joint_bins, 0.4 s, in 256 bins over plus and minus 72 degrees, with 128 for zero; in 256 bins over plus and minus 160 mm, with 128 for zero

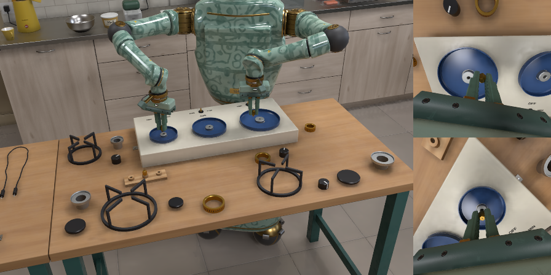R joints 104 45 -113 98 -111 85 -139, 492 -246 105, -1 0 -100, -25 -97 0, 13. L joints 105 29 -109 121 114 -87 126, 372 93 127, 1 0 -100, 17 -99 1, 13. Torso joints 353. Base. Camera 1862 205 947, -83 -17 -53, -18 98 -4

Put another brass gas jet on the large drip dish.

128 128 128 128 128 128 128 0 126 134 122 141 117 132 144 0 128 128 128 128
